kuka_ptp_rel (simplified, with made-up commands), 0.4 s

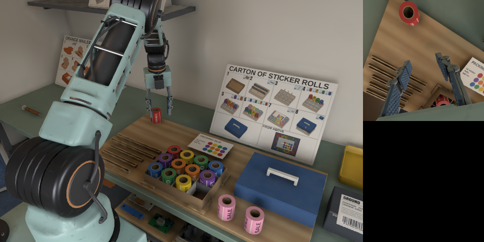R joints -12 52 22 75 -19 52 -10, 598 270 134, 7 7 -100, 73 -69 0, 60. Torso joints 382. Base. Camera -111 -341 664, 69 49 -53, 57 -82 -3

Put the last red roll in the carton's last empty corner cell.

PTP_REL {A1 -7.70, A2 14.83, A3 -0.44, A4 -28.60, A5 -0.06, A6 11.17, A7 -1.23}
